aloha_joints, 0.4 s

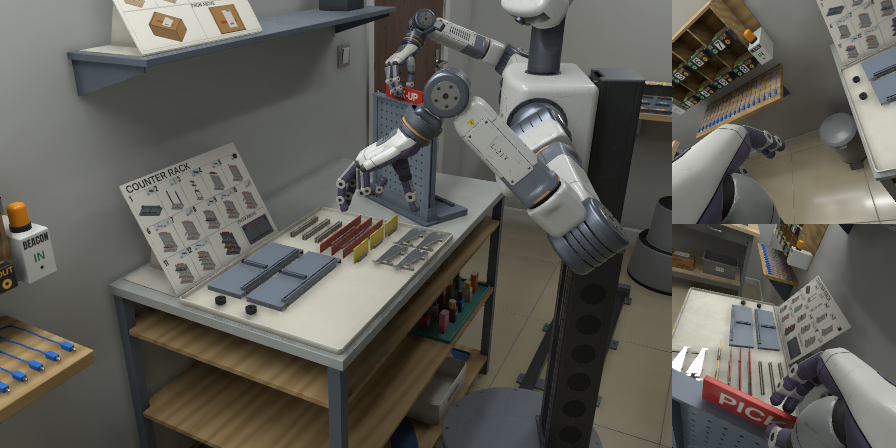R joints 73 94 -49 107 129 -80 -19, 394 -379 383, -14 24 -96, 74 67 7, 17, tips 15 31 125, 24 63 125, 6 63 126, -10 40 66, -22 38 59. L joints -35 74 79 111 88 -97 5, 363 532 383, 0 0 -100, -100 0 0, 96, tips 15 12 123, 23 -106 124, 6 -106 125, -10 -40 70, -21 -38 63. Torso joints 720. Base. Camera 252 1544 791, 17 -90 -40, -98 -17 -2
[-0.617, 1.284, 1.378, 1.944, 1.528, -1.698, 0.091, 1.00, 0.015, 0.012, 0.123, 0.023, -0.106, 0.124, 0.006, -0.106, 0.125, -0.010, -0.040, 0.070, -0.021, -0.038, 0.063, 1.271, 1.645, -0.858, 1.870, 2.248, -1.404, -0.333, 0.18, 0.015, 0.031, 0.125, 0.024, 0.063, 0.125, 0.006, 0.063, 0.126, -0.010, 0.040, 0.066, -0.022, 0.038, 0.059, 0.720, 0.000, 0.000, 0.000]

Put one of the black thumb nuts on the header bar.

[-0.617, 1.284, 1.378, 1.943, 1.528, -1.697, 0.091, 0.71, 0.015, -0.007, 0.124, 0.024, -0.086, 0.126, 0.006, -0.088, 0.125, -0.010, -0.041, 0.066, -0.021, -0.039, 0.060, 1.287, 1.625, -0.831, 1.854, 2.242, -1.441, -0.305, 0.17, 0.015, 0.030, 0.124, 0.024, 0.062, 0.125, 0.006, 0.063, 0.126, -0.010, 0.040, 0.065, -0.021, 0.039, 0.059, 0.720, 0.000, 0.000, 0.000]
